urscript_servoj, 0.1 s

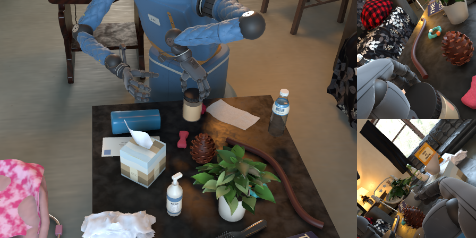R joints 69 16 -75 99 51 -8 82, 532 190 637, -38 92 -5, 92 38 0, 96, tips 17 -13 122, 29 102 125, 6 107 125, -18 107 121. L joints 146 55 -131 141 -96 104 -6, 465 341 625, 0 -1 -100, 5 -100 1, 63, tips 16 -9 124, 27 -89 125, 6 -88 124, -14 -43 56. Torso joints 21. Camera 1670 1132 1692, -63 -44 -64, -60 80 3
servoj([1.2028, 0.2796, -1.3026, 1.7345, 0.8896, -0.1387, 1.4241]) # right
rq_move(0) # right
set_thumb([0.017, -0.013, 0.122]) # right
set_index([0.029, 0.102, 0.125]) # right
set_middle([0.006, 0.107, 0.125]) # right
set_ring([-0.018, 0.107, 0.121]) # right
servoj([2.5409, 0.9582, -2.2787, 2.4614, -1.6816, 1.8122, -0.0976]) # left
rq_move(88) # left
set_thumb([0.016, -0.009, 0.124]) # left
set_index([0.027, -0.089, 0.125]) # left
set_middle([0.006, -0.088, 0.124]) # left
set_ring([-0.014, -0.043, 0.056]) # left
set_torso([0.021])

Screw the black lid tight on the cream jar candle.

servoj([1.2031, 0.2818, -1.3124, 1.7281, 0.8939, -0.1262, 1.4229]) # right
set_index([0.029, 0.106, 0.123]) # right
set_middle([0.006, 0.107, 0.124]) # right
servoj([2.5130, 0.9979, -2.3253, 2.4302, -1.6951, 1.8025, -0.0366]) # left
rq_move(128) # left
set_thumb([0.022, -0.053, 0.112]) # left
set_index([0.026, -0.065, 0.123]) # left
set_middle([0.006, -0.064, 0.120]) # left
set_ring([-0.013, -0.042, 0.056]) # left
set_torso([0.024])
